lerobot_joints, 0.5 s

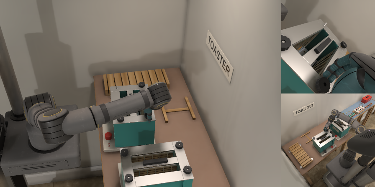R joints -103 -63 -86 90 -27 84 -76, 440 -64 170, 1 0 -100, 1 100 0, 33, tips 12 16 104, 18 62 105, 3 62 105. Torso joints 531. Base. Camera 271 -900 1009, 13 75 -65, 99 -16 0
{"j1.pos": -102.8, "j2.pos": -62.9, "j3.pos": -85.6, "j4.pos": 89.7, "j5.pos": -27.4, "j6.pos": 84.0, "j7.pos": -75.5, "grip.pos": 41, "thumb_x.pos": 12.3, "thumb_y.pos": 16.4, "thumb_z.pos": 104.3, "index_x.pos": 17.6, "index_y.pos": 61.7, "index_z.pos": 104.9, "middle_x.pos": 3.0, "middle_y.pos": 62.3, "middle_z.pos": 105.2, "t1.pos": 530.9, "forward.pos": 0.0, "left.pos": 0.0, "turn_left.pos": 0.0}

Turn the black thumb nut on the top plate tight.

{"j1.pos": -108.1, "j2.pos": -64.7, "j3.pos": -86.5, "j4.pos": 84.3, "j5.pos": -28.2, "j6.pos": 91.7, "j7.pos": -83.2, "grip.pos": 40, "thumb_x.pos": 12.4, "thumb_y.pos": 18.3, "thumb_z.pos": 104.3, "index_x.pos": 17.6, "index_y.pos": 60.2, "index_z.pos": 104.9, "middle_x.pos": 3.0, "middle_y.pos": 60.3, "middle_z.pos": 105.1, "t1.pos": 530.9, "forward.pos": -0.1, "left.pos": -0.1, "turn_left.pos": 0.0}
